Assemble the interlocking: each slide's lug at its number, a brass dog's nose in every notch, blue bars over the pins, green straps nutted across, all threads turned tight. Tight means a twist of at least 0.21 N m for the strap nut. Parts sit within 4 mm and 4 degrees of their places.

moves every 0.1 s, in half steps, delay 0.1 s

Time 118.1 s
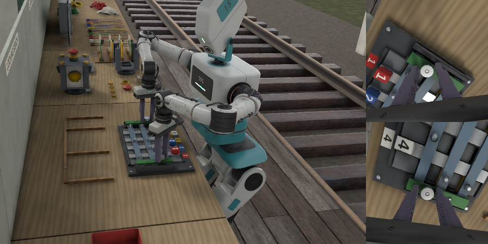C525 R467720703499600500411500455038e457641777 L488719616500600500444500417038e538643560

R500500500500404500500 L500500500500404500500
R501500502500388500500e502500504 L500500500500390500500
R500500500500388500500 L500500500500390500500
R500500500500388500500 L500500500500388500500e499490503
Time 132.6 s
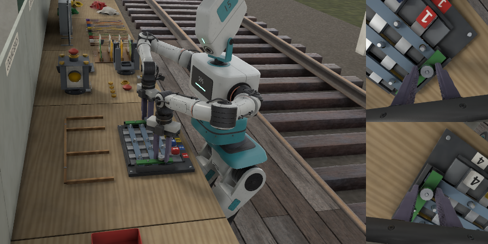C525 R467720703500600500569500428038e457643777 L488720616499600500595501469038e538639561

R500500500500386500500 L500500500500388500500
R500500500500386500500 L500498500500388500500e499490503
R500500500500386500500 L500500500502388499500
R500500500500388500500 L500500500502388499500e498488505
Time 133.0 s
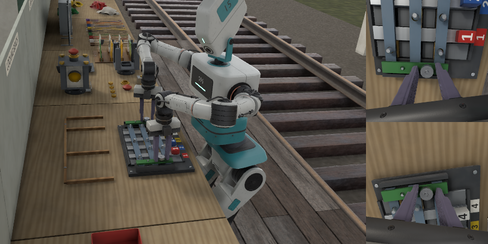C525 R467720703500600500600500506038e457644777 L488720616499600500586501551038e538638562

R500500500500388500500 L500500500500388500500
R500500500500386500500e500498500 L500500500500388500500
R500500500500386500500 L500500500500388500500
R500500500501388502500 L500500500500388500500e498486505
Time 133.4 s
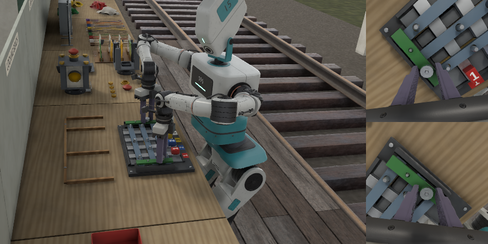C525 R467720703500600500551500586038e457645777 L488720616499600500507500600038e538635562

R500500500501388502500 L500500500502390499500
R500500500500386500500 L500500500502390499500
R500500500500386500500e501500502 L500500500500388500500e500486504
R500500500500388500500 L500500500500388500500
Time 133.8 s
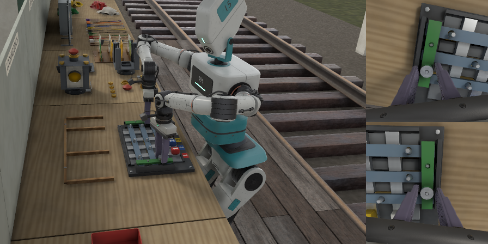C525 R467720703500600500468500595038e457646778 L488720616500600500429500571038e537632563

R500500500500386500500 L500500500500388500500
R500500500501386502500e499500498 L500500500500388500500e500488504
R500500500501392502462 L500500500501394502462
R500500500500420500500 L500500500501422502500e504488503
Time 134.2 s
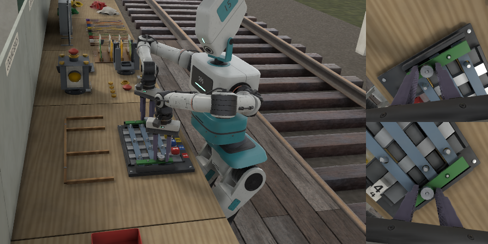C525 R467720703500600499407500537038e457647778 L488720616500600500400500494038e538630564

R500500500500454500500 L500500500500452500500
R500500500500480500500 L501500502500478500500
R500500500500494500500 L500500500
hold
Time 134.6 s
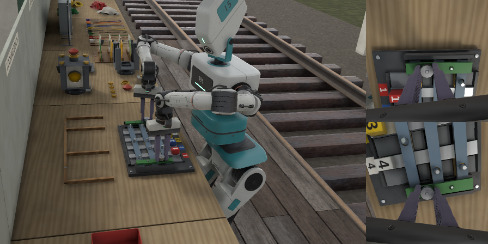C525 R466720703500600500400500506026e457647778 L488720616499600500407499463025e538629565

hold
hold
hold
R502500499500548500500 L500500500500548500500
R502500499500596500500e499494498 L500500500500596500500e500510496
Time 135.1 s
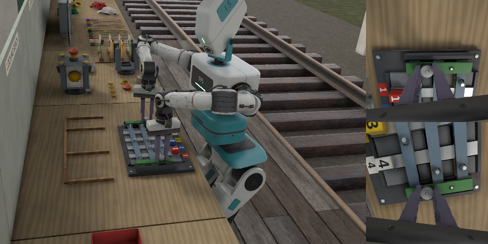C525 R466720703500600500401500511026e457647778 L488720616499600500405499468025e538629565

R502500499499612498500 L500500500500610500500
R502500499499612498500 L500500500500612500500
R500500500499614498500e500496500 L500500500500612500500e499514498
R500500500499614498500 L500500500500612500500
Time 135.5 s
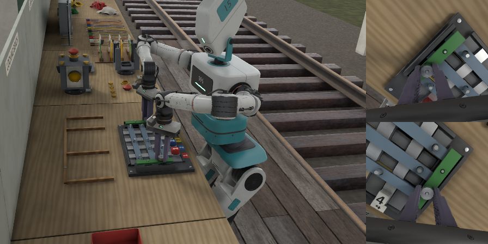C525 R467720703499600500442500582026e457647778 L488720616499600500413499549025e538632563

R500500500499614498500 L500500500498612501500e497508499
R500500500500614500500 L500500500498612501500
R500500500500612500500 L500500500498612501500
R501500502500612500500e504494503 L500500500498612501500e497508499
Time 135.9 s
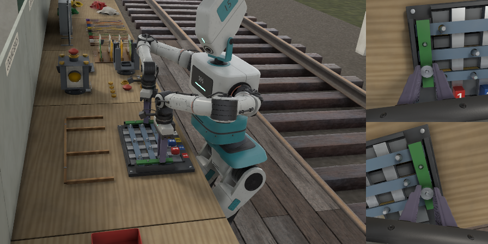C525 R467720703500600500525500597026e457646777 L488720616500600500480499598025e538634562

R501500502498614501500 L498500501498612501500
R501500502498614501500 L498500501498612501500
R501502502499614498500e501494502 L500500500498612501500e498506501
R501502502499614498500 L500500500498612501500
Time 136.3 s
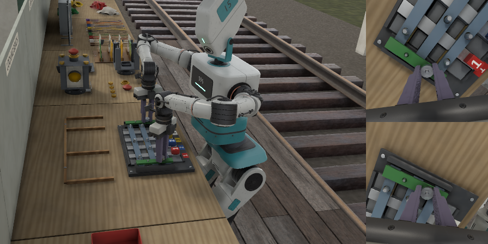C525 R467720703500600500594501533025e457644777 L488720616500600501569500573025e538637562

R501502502499614498500 L498500501498614501500
R501502502500614500500 L498500501498614501500e499506498
R501502502500614500500 L498500501499612503500
R501502502500614500500e501494502 L498500501499612503500
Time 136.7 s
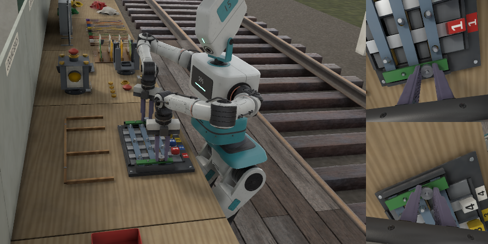C525 R466720703500600500587500450025e457644777 L488720616500600500600500495025e537639561

R503502501498614501500 L499500503499612503500
R503502501498612501500 L499500503501612502500e503506496
R503502501500612500500 L499500503501612502500
R503502501500614500500e503494501 L499500503501612502500e499504498
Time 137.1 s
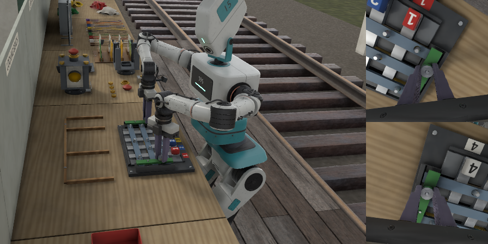C525 R466720703500600500518500402025e457643777 L488720616500600500562500421025e537641561

R503502501499614498500 L501500502500612500500
R503502501499614498500 L501500502500612500500
R503502501497614499500e501494502 L501500502500612500500e504504498
R503502501498608501513 L501500502500608500513
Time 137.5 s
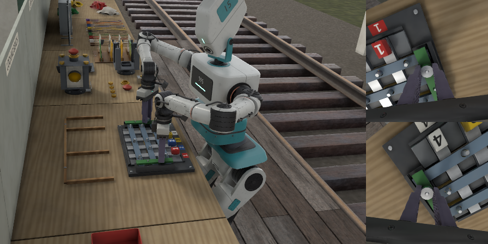C525 R466720703500600500445500416025e457643777 L488720616500600500492500400025e537642561

R503502501498580501500 L500500500500580500500
R502502499498548501500 L500500500500546500500
R502502499498522501500 L500500500500522500500
hold
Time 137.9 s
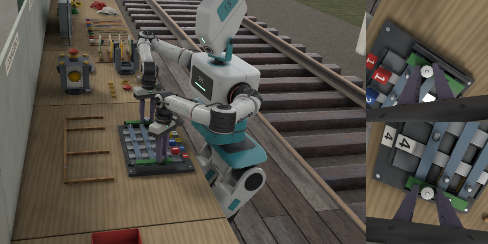C525 R467720703500600500411500455038e457642777 L488720616500600500442500418038e537643560

L500500500
R500502500500500500500
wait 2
R501502497500452500500 L500500500500452500500e499492503
R501502497500404500500 L500500500500404500500
